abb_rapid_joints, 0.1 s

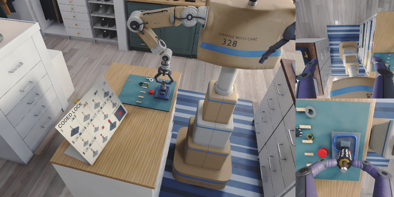R joints 18 85 -111 132 4 -48 1, 12 -399 102, -2 -2 -100, 3 100 -2, 29, tips 0 -24 130, 0 22 130. L joints 155 -14 -146 65 -43 85 -97, 396 82 616, 1 0 -100, 0 -100 0, 126, tips 0 75 146, 0 -74 147. Torso joints 736. Base. Camera 1119 -258 1062, -69 -16 -70, -22 98 -1
T_ROB_R: MoveAbsJ [17.7,84.8,-111.1,132.0,3.9,-48.3,0.7], vmax, fine, tool0;
T_ROB_R: g_MoveTo 29.3;
T_ROB_R: Set_thumb [0.0,-24.4,129.8];
T_ROB_R: Set_index [0.0,21.6,130.5];
T_ROB_L: MoveAbsJ [155.2,-14.0,-146.2,64.6,-43.0,85.2,-96.9], vmax, fine, tool0;
T_ROB_L: g_MoveTo 126.1;
T_ROB_L: Set_thumb [0.0,74.5,146.0];
T_ROB_L: Set_index [0.0,-74.1,146.5];
Set_torso [735.7];
Set_base [0.0,0.0,0.0];

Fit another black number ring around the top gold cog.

T_ROB_R: MoveAbsJ [17.7,84.8,-111.1,132.2,3.9,-48.4,0.7], vmax, fine, tool0;
T_ROB_R: g_MoveTo 14.4;
T_ROB_R: Set_thumb [0.0,-22.1,129.0];
T_ROB_R: Set_index [0.0,18.3,129.3];
